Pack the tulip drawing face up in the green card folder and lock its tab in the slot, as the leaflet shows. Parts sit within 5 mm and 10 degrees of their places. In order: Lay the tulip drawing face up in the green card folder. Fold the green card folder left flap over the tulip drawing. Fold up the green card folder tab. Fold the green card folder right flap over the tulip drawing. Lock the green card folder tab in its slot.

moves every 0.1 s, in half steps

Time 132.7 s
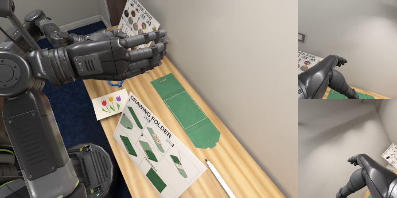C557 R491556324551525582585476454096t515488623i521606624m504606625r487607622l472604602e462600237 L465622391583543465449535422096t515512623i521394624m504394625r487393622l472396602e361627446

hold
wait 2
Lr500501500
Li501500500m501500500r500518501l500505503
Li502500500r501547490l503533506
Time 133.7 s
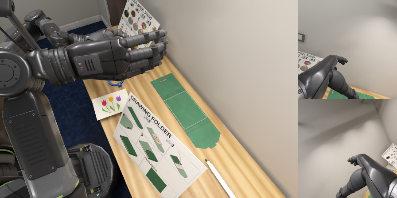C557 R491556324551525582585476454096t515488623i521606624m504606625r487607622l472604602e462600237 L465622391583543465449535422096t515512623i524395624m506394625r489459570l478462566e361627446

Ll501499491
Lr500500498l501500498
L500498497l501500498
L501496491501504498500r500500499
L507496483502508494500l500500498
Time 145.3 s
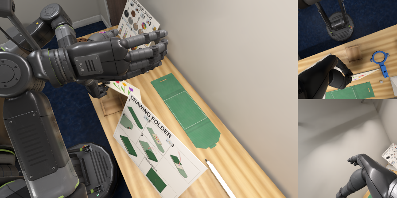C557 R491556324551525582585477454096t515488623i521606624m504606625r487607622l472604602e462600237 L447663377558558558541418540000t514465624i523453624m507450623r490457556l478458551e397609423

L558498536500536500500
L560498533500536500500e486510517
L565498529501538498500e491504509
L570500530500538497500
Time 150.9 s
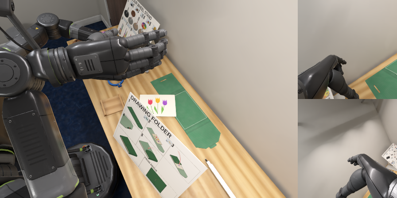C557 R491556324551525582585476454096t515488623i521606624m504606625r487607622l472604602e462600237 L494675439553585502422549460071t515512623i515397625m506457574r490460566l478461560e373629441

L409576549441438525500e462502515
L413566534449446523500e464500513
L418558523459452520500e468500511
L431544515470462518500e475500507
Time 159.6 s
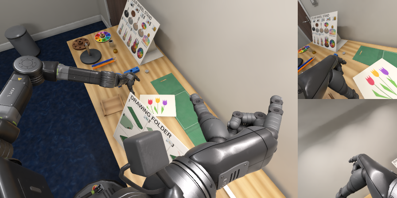C557 R531559286524528593596480482072t515488623i515605624m506543574r490540566l479539560e525601192 L477696397540591492480500402071t515512623i515397625m506457574r490460566l478461560e377630368

R490532522492484515500e500502497
R487536524491482518500e503508500
R484540527492478522500e501506502
R480544530492476525500e504512499
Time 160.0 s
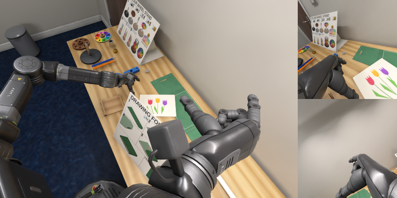C557 R527568292506536593600493496072t515488623i515605624m506543574r490540566l479539560e526602192 L477696397540591492480500402071t515512623i515397625m506457574r490460566l478461560e377630368

R478546529492474528500e503510497
R472546529493472532500e503510497
R468546527496472535500e503512497
R464544525495470538500e504514499
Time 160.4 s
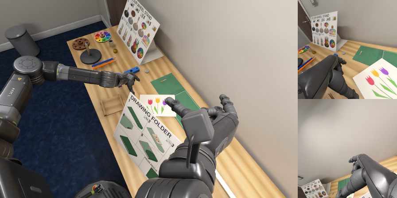C557 R521578298480539590598515515072t515488623i515605624m506543574r490540566l479539560e526604192 L477696397540591492480500402071t515512623i515397625m506457574r490460566l478461560e377630368

R461540522498470541500e504514502
R459532519500470547500e504514502
R457526518503470550500e503514495
R460516515505472556500e503514497
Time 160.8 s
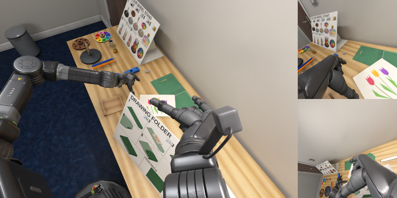C557 R512585303450529582583544535072t515488623i515605624m506543574r490540566l479539560e527607192 L477696397540591492480500402071t515512623i515397625m506457574r490460566l478461560e377630368

R463506513508474559500e504518499
R471496512509478560500e504518499
R479486510512480563500e503514497
R490476506514484569500e503518495
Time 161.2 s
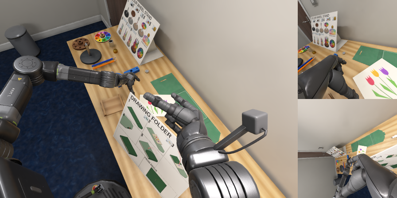C557 R505584305433503574555568547072t515488623i515605624m506543574r490540566l479539560e528610191 L477696397540591492480500402071t515512623i515397625m506457574r490460566l478461560e377630368

R505470506515488574500e504522499
R521466506515492574500e504524499
R539462506516498575500e503520497
R559462505516502578500e502518496
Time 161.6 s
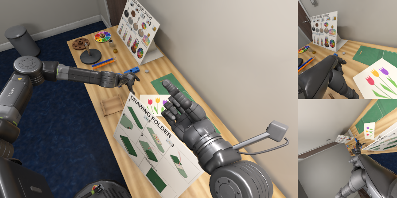C557 R508577307437461567511581558072t515488623i515605624m506543574r490540566l479539560e529614191 L477696397540591492480500402071t515512623i515397625m506457574r490460566l478461560e377630368

R579468504516508581500e503520495
R596476502516512584500e505520496
R611488501513516583500e503522497
R628506499510520586500e503522497
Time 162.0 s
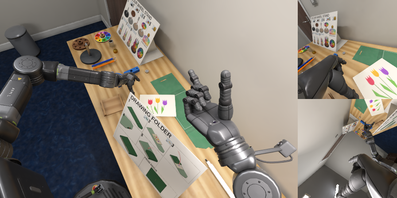C557 R530570308482425564467566567072t515488623i515605624m506543574r490540566l479539560e529618190 L477696397540591492480500402071t515512623i515397625m506457574r490460566l478461560e377630368

R637522494507522583500e502520496
R644544491506526584500e502520496
R645562485503528584500e502520496
R639584482499528582500e500520494
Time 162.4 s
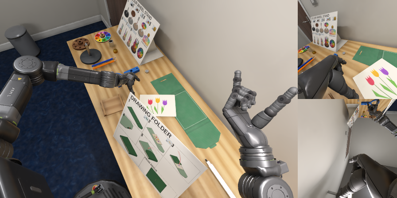C557 R561578307537429560448537577072t515488623i515605624m506543574r490540566l479539560e529621189 L477696397540591492480500402071t515512623i515397625m506457574r490460566l478461560e377630368

R635602477497528583500e499520493
R620614472495528580500
R609632465493528582500
R593638461492526580500
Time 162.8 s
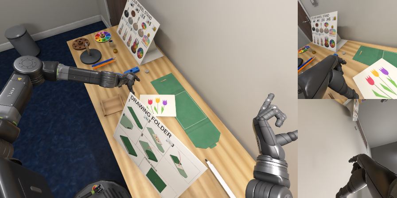C557 R589603302580467550450511586072t515488623i515605624m506543574r490540566l479539560e529626187 L477696397540591492480500402071t515512623i515397625m506457574r490460566l478461560e377630368

R575646458491524579500e498514491
R555644454489522574500e498516491
R537650453489520574500e500520497
R521640456490518572500e499514498
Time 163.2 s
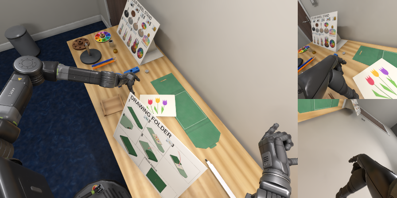C557 R602632294592512539462496592072t515488623i515605624m506543574r490540566l479539560e529629186 L477696397540591492480500402071t515512623i515397625m506457574r490460566l478461560e377630368

R505632469489512564500e502516509
R494610492489504549500e504512520
R483594511488500539500e505512530
R479580518490496532500e504510533
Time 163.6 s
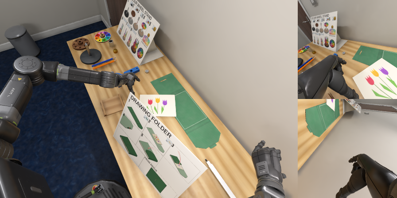C557 R602662290579553529471490595072t515488623i515605624m506543574r490540566l479539560e529632189 L477696397540591492480500402071t515512623i515397625m506457574r490460566l478461560e377630368

R474572516492494531500e504512533
R473564515495494528500e503512529
R472558516495494525500e502512527
R473552515497492524500e501512526
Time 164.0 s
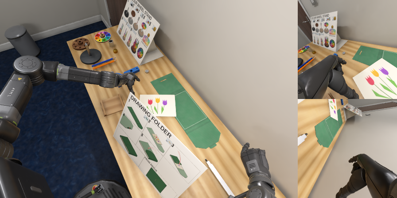C557 R597677293566570529470489595072t515488623i515605624m506543574r490540566l479539560e530634194 L477696397540591492480500402071t515512623i515397625m506457574r490460566l478461560e377630368

R472542516498492523500e501512526
R473536515498494520500e499510524
R475532513500494516500e500510521
R478526511502494514500e500510518
